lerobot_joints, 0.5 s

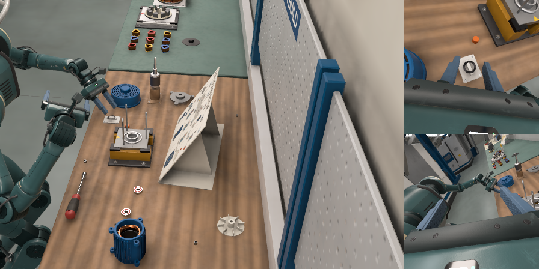R joints 16 39 26 123 -51 87 -14, 326 -222 340, 9 99 -7, 95 -11 -31, 110. L joints 24 51 -36 117 -123 53 -1, 483 158 54, 52 -53 -67, -71 -71 0, 46. Torso joints 335. Base. Camera 350 -1666 1211, 23 79 -57, 97 -24 6
{"right_j1.pos": 16.4, "right_j2.pos": 38.9, "right_j3.pos": 26.2, "right_j4.pos": 123.0, "right_j5.pos": -51.0, "right_j6.pos": 87.5, "right_j7.pos": -14.1, "right_grip.pos": 100, "left_j1.pos": 24.1, "left_j2.pos": 50.6, "left_j3.pos": -36.0, "left_j4.pos": 116.9, "left_j5.pos": -123.3, "left_j6.pos": 53.0, "left_j7.pos": -1.3, "left_grip.pos": 42, "t1.pos": 335.3, "forward.pos": 0.0, "left.pos": 0.0, "turn_left.pos": 0.0}

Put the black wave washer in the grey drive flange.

{"right_j1.pos": 16.4, "right_j2.pos": 38.9, "right_j3.pos": 26.2, "right_j4.pos": 123.0, "right_j5.pos": -51.0, "right_j6.pos": 87.5, "right_j7.pos": -14.1, "right_grip.pos": 100, "left_j1.pos": 22.9, "left_j2.pos": 48.4, "left_j3.pos": -37.5, "left_j4.pos": 113.7, "left_j5.pos": -125.3, "left_j6.pos": 50.5, "left_j7.pos": -3.0, "left_grip.pos": 42, "t1.pos": 335.3, "forward.pos": 0.0, "left.pos": 0.0, "turn_left.pos": 0.0}
